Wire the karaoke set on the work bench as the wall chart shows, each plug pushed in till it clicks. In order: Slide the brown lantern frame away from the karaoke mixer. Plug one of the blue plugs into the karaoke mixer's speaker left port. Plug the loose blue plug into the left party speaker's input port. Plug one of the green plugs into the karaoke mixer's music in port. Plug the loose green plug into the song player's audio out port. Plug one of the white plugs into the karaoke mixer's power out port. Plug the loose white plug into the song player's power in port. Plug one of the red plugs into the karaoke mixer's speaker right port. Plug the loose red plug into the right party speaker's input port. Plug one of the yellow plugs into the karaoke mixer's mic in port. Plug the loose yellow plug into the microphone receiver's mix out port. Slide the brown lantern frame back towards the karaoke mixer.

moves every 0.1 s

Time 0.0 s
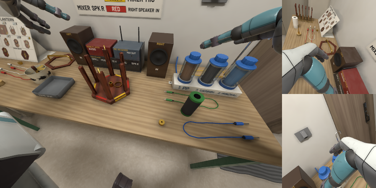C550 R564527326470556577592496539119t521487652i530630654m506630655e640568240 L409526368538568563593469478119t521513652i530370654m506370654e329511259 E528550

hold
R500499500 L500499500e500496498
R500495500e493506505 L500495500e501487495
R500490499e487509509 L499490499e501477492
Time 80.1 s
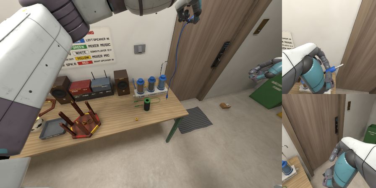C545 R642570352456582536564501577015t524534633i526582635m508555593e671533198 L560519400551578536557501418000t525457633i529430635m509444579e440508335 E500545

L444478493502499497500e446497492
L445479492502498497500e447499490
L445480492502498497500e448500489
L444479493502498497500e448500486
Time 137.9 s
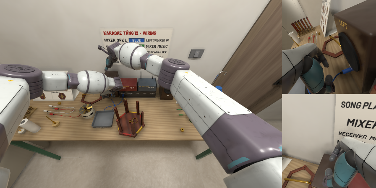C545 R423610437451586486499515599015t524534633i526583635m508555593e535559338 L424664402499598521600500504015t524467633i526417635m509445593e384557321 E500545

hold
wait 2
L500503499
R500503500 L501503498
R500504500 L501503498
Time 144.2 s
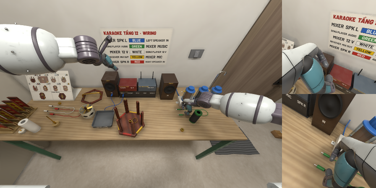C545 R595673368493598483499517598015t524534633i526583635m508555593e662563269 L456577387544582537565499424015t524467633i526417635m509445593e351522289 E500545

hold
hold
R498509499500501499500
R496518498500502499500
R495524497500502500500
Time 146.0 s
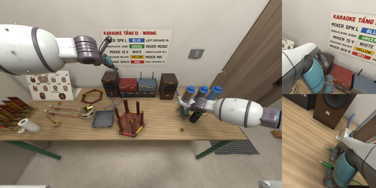C545 R593686367493598483502517599014t524534633i526582634m508555593e659569272 L456577387544582537565499424015t524467633i526417635m509445593e352522289 E500545

Ri501496501
Rt500504500i501496501
Rt500503499i501495500
Rt500502500i500495500
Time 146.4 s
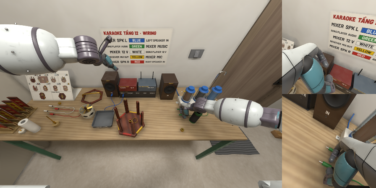C545 R593686367493598483502517598007t524538633i527577635m508555593e659569272 L456577387544582537565499424015t524467633i526417635m509445593e352522289 E500545

Rt500502500i500495500
Rt500502500i500496500
Rt500504500i501496501
Rt500504500i501495500
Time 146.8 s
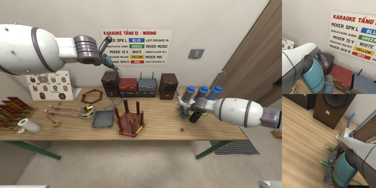C545 R593686367493598483502517598002t524541633i527571635m508555593e659569272 L456577387544582537565499424015t524467633i526417635m509445593e352522289 E500545

Rt500504500i501495500
Rt500500499i500499499
Rt500503498i500497498m500500498
R500494500t500504497m500500497e501495501
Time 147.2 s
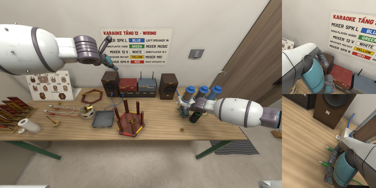C545 R593686367493598483502518598000t524542633i528569635m508555592e659569272 L456577387544582537565499424015t524467633i526417635m509445593e352522289 E500545

R500483500t501506498i501495498m500499496e504490498
R499471501t501506498i501494497m500500496e506486494
R498463500501500500500t501507498i501493497e507485491
R498455502502501501500m500500497e508483488
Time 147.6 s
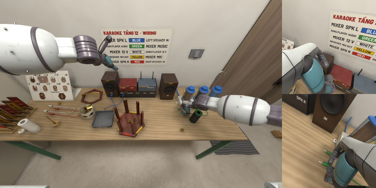C545 R593676367493598484502516599000t524543633i527569636m508555588e661564269 L456577387544582537565499424015t524467633i526417635m509445593e351522288 E500545

R497450502503501502500t501508497i502492496e509482486
R495445504504501502500
R494443505505501502500t501509496i502491495m500500498
R494444505505501502500t501510496i501490494
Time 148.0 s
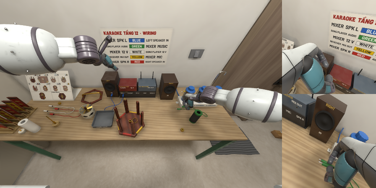C545 R591654369491599490503511599000t524543633i528569636m509554585e665557263 L456577387544582537565499424015t524467633i526417635m509445593e351522289 E500545

R494444505505501502500
R493444505504501502500t502511495i502489493m500500499
R491445505504501503500e503485494
R489445506503501503500t502512495i503488493m500501498e502485497
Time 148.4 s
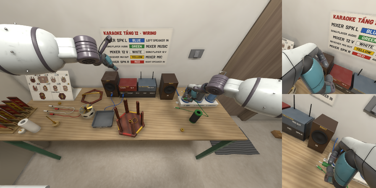C545 R588632371487599497505504600000t524543633i528569636m509554584e667552259 L456577387544582537565499424015t524467633i526417635m509445593e351522289 E500545

R486445507503502504500e501487500
R484446507502502504500t502512494i502486492e499489504
R482448507502502504500
R480447508502501504500t501513493i498486491m500500499
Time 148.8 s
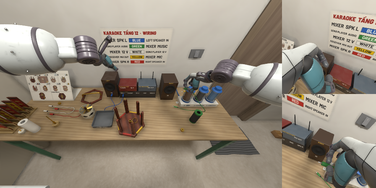C545 R582610374482598501507500600000t525543634i536567636m509555582e667547259 L456577387544582537565499424015t524467633i526417635m509445593e351522289 E500545

R478449507501502505500
R476450507501502505500t503516492i494488492m500500498
R476449508501502505500e493487518
R475450508500502505500t505516491i497486491m500500498
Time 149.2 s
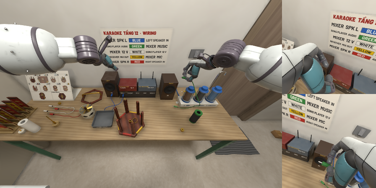C545 R572589377476597503510499600000t523544634i529568637m509555580e665543265 L456577387544582537565499424015t524467633i526417635m509445593e351522289 E500545

R475450508500502506500
R475450508500502506500
R476450508501502505500
R475450508501502505500e488483522
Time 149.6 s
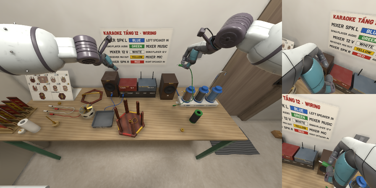C545 R562569380468595505513499599000t524543634i527568637m509555579e661539273 L456577387544582537565499424015t524467633i526417635m509445593e351522289 E500545

R475450508501502505500e487481522
R476450508500502505500e486482522
R476453508500502505500e486484522
R479459507501502505500e487484518
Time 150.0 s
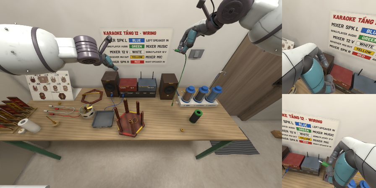C545 R552549383462592506516500599000t524543634i527568637m509555579e656532282 L456577387544582537565499424015t524467633i526417635m509445593e352522289 E500545

R484469505e490488514
R491479503501501502500
R496490501
hold
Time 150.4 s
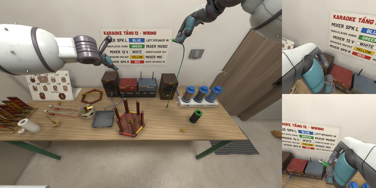C545 R547539385459591508518500598000t524543634i527568637m509555579e653528286 L456577387544582537565499424015t524467633i526417635m509445593e352522289 E500545

hold
hold
hold
hold
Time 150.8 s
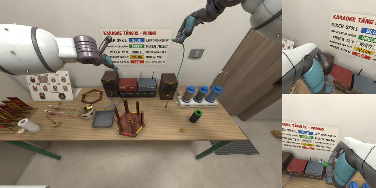C545 R547539384459591508518500598000t524543634i527568637m509555579e653528286 L456577387544582537565499424015t524467633i526417635m509445593e351522289 E500545

hold
hold
hold
hold
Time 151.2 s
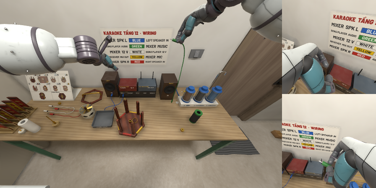C545 R547539384459591508518500598000t524543634i527568637m509555579e653528286 L456577387544582537565499424015t524467633i526417635m509445593e351522289 E500545

hold
hold
hold
hold
